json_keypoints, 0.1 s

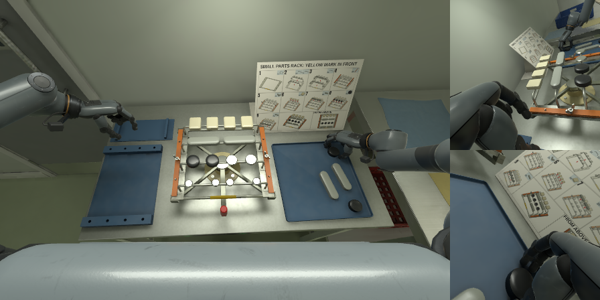R 540 -471 16, 0 0 -100, 84 55 0, 53, tips 17 11 123, 27 81 125, 6 81 124, -13 40 67. L 493 322 231, -12 -23 -97, -64 76 -11, 24, tips 17 -18 124, 26 -74 125, 6 -44 75, -13 -40 66. Base. Head 0 60. Camera 116 0 753, 50 0 -87, 0 -100 0
{"right": {"points": [540.0, -470.6, 135.9, 509.8, -490.5, 15.8, 571.0, -450.6, 16.0], "thumb": [16.8, 11.3, 123.5], "index": [26.6, 80.7, 124.7], "middle": [5.6, 81.1, 124.4], "ring": [-13.1, 40.0, 66.5]}, "left": {"points": [506.8, 350.0, 347.3, 478.9, 338.8, 229.0, 507.1, 305.1, 233.8], "thumb": [16.9, -18.5, 123.9], "index": [26.0, -74.5, 125.0], "middle": [5.6, -43.9, 74.9], "ring": [-13.1, -40.0, 66.4]}, "base": [0.0, 0.0, 0.000], "head": [-0.002, 1.046]}

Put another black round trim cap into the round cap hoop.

{"right": {"points": [539.7, -470.2, 133.1, 509.8, -489.9, 13.0, 570.0, -450.6, 13.1], "thumb": [16.7, 13.3, 123.5], "index": [26.6, 79.7, 124.7], "middle": [5.6, 79.7, 124.5], "ring": [-13.2, 40.0, 66.6]}, "left": {"points": [507.4, 349.9, 346.8, 479.4, 338.7, 228.6, 507.6, 305.0, 233.4], "thumb": [16.5, -17.7, 123.7], "index": [26.0, -74.5, 124.9], "middle": [5.6, -43.9, 74.8], "ring": [-13.3, -40.5, 66.5]}, "base": [0.0, -0.1, 0.000], "head": [-0.001, 1.046]}
